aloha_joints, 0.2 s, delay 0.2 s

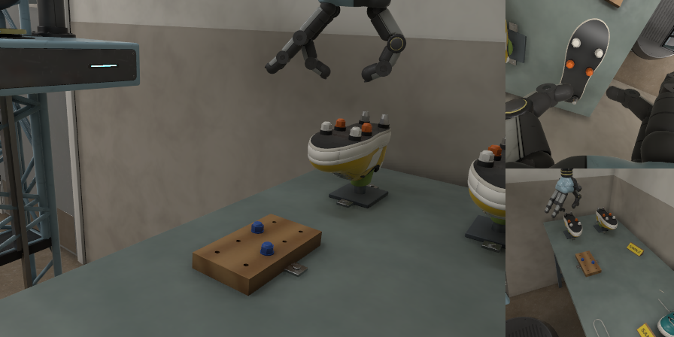R joints -80 37 -59 112 40 54 164, 547 345 1029, 0 1 -100, -96 -28 0, 51, tips 0 -38 161, 30 120 161, 0 36 164, -30 123 158. Torso joints 524. Camera 819 -349 1083, -52 80 -30, 83 55 6
[-1.398, 0.654, -1.036, 1.948, 0.707, 0.950, 2.863, 0.33, 0.000, -0.038, 0.161, 0.030, 0.120, 0.161, 0.000, 0.036, 0.164, -0.030, 0.123, 0.158, 0.524]

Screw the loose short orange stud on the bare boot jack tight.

[-1.419, 0.652, -1.071, 1.936, 0.700, 0.985, 2.867, 0.39, 0.000, -0.042, 0.166, 0.030, 0.124, 0.157, 0.000, 0.040, 0.169, -0.030, 0.125, 0.157, 0.524]
